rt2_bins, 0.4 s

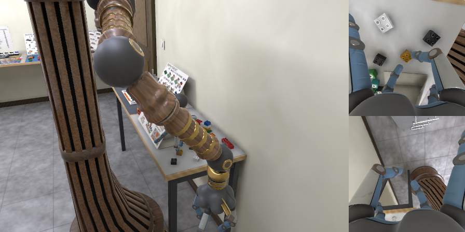R 256 -690 118, 0 0 -100, -59 81 0, 41, tips 0 -31 179, 146 0 157, 0 30 179, -145 0 159. L 382 -110 49, 0 0 -100, -62 -79 0, 40, tips 0 30 179, 144 0 159, 0 -30 178, -140 0 163. Base. Camera -111 -1227 864, 34 82 -45, 92 -38 0

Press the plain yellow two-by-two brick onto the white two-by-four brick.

0 128 128 128 128 128 128 201 128 128 128 128 128 128 128 128 128 128 128 128 128 128 110 128 128 128 213 128 124 128 128 128 128 128 131 128 128 128 128 128 128 128
